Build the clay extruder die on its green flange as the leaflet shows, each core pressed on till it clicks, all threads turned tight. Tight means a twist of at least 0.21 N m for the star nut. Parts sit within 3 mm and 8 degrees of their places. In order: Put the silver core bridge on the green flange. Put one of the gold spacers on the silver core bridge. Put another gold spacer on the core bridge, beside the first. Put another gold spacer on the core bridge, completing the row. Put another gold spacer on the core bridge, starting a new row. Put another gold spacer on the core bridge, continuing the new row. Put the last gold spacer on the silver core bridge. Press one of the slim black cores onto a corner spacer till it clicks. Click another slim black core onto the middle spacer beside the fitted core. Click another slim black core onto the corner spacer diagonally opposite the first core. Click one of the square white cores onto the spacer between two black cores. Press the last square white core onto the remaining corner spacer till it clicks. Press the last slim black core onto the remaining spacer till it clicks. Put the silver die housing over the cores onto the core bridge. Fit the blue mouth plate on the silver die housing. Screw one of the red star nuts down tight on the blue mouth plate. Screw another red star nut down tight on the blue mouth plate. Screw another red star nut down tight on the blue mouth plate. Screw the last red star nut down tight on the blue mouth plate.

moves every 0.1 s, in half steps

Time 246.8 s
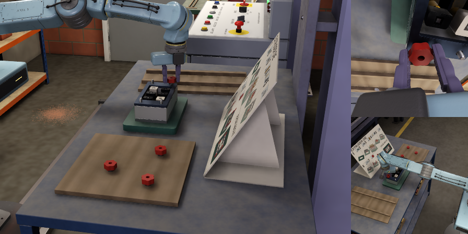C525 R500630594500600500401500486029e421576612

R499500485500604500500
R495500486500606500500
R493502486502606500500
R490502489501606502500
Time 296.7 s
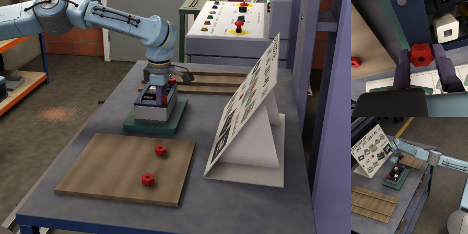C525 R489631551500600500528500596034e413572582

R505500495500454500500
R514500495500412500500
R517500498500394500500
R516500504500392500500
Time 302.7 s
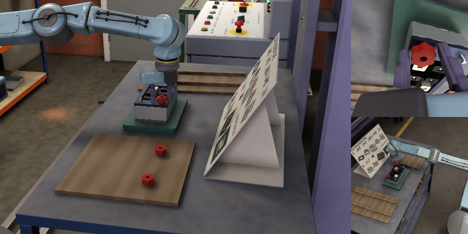C525 R494631557500600500408500462037e414578572

R492500515500398500500e495470532
R489498512500398500500e493468529
R488500509500396500500
R486500507500396498500
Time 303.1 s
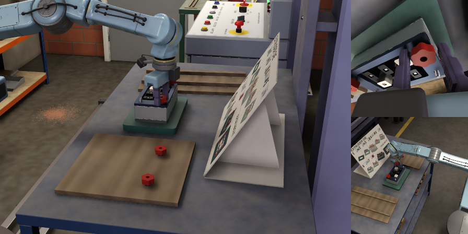C525 R492631559500600500461500408037e413571577

R483500504500394498500
R483500502498396500500
R484500498498396500500
R487498495500404500500
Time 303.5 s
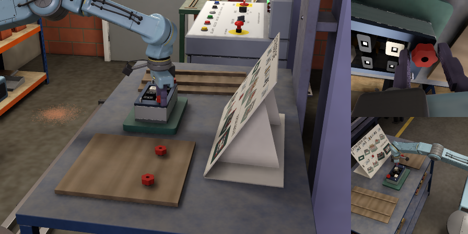C525 R488631559500600500538500407037e411562578

R494498492500442500500
R501500494500492500463
R506502499500548500500
R510500500500588500500
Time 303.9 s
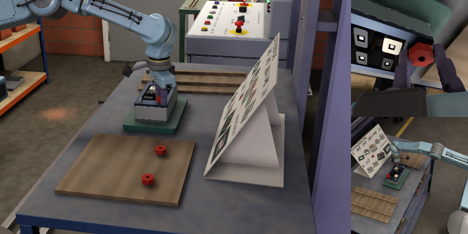C525 R489631559500600500530500405030e411562577

R514500501500606500500
R515500499500608500500
R513500497500608502500
R512500494500608502500
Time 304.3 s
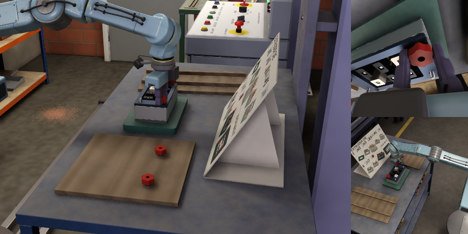C525 R492631558500600500451500413029e413568577

R510500492500604500500
R509500490500602500500
R507500487500604500500
R503500486500602500500
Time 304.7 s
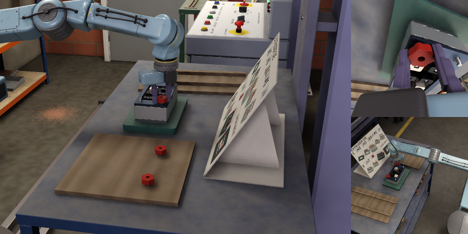C525 R494631556500600500404500472029e414575575

R501500486500602500500
R497500485502602500500
R495500486502602500500
R493500486501606502500e498504510
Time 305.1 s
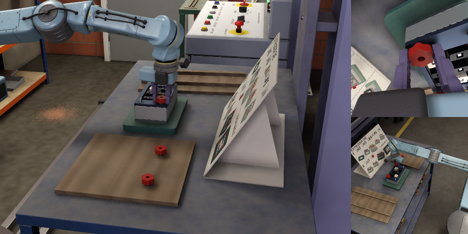C525 R494631554501600500411500546029e414576574

R491500488500608502500e498500516
R488500491500606502500e497490520
R493500496500572500500e498492516
R496500499500530500500
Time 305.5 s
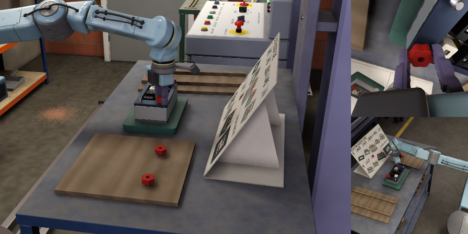C525 R492631552500600500454500589029e414575577

hold
hold
R494502499502546500500
R488502497502590500500
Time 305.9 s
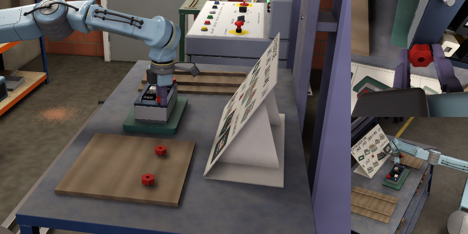C525 R491631552500600500474500597029e414575578

R486502499500608500500
R487502501500602502500
R491500502500564500500
R496500501500524500500
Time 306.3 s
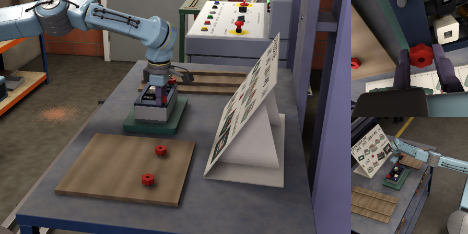C525 R489631552500600500530500595029e413573583

hold
R500500500
hold
hold
R500502500500502500510
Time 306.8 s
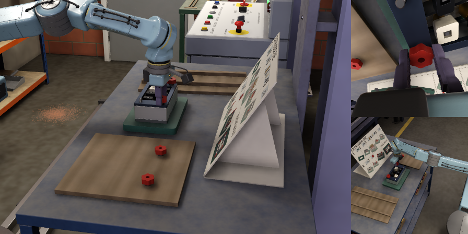C525 R489631552500600500531500595029e413574583

R500502498500502500506
R499500498
R499494498
R500474500
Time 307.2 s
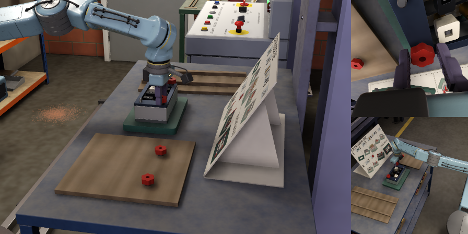C525 R489630551500600500532500595035e413573583

R501458496500494500500
R499458485500462498500
R500472475501428496500
R499488469501410496500e498488475
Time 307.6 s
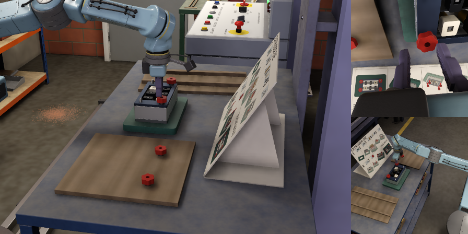C525 R489623548502600501496499600035e412568580

R500502467499404496500
R501512469499404496500
R501514467497404495500
R501516467497404495500
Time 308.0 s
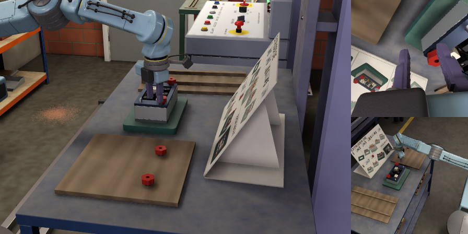C525 R489625541504600501431502572035e412567574

R499518469497402495500
R500518467495402495500
R500518467495404495500
R501518469495404495500
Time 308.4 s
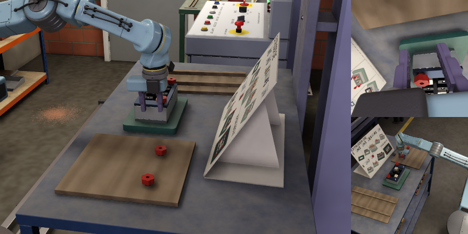C525 R489629534506600502400506507035e412567567

R501520469495404495500
R500520467494404492500
R500520467494404492510
R500518467492404492500
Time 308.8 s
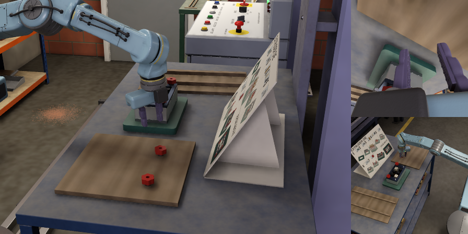C525 R488633527509599504421510439040e411568560

R501520467491404494500e496516472
R501518469489404493500
R501520469490406491500
R499520469492406492500
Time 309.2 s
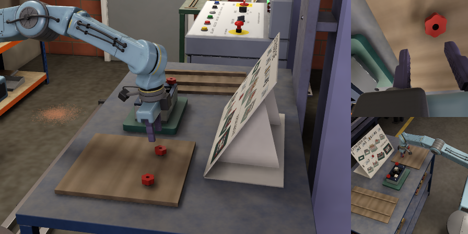C525 R489638520512599504482506402045e410571553

R499518469491412494500
R500514475491426494500
R500510482493446494500
R500506492497472497500
